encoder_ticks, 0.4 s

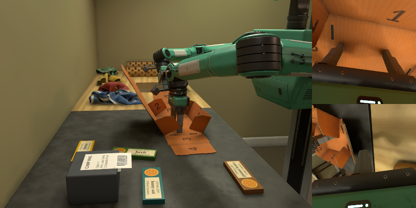R joints 69 68 -70 112 111 -67 40, 520 -253 73, 3 62 -79, -4 -79 -62, 0. L joints 97 21 -106 100 93 -75 76, 548 29 15, 1 0 -100, -4 -100 0, 90. Torso joints 514. Base. Camera 824 958 382, -20 -94 -28, -98 20 0
2829,2826,1252,3326,3311,1290,2505,0,3150,2288,841,3187,3111,1191,2907,90,514,0,0,2048

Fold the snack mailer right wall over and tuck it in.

2828,2798,1255,3321,3365,1350,2496,43,3137,2285,831,3183,3099,1202,2907,90,513,0,0,2048
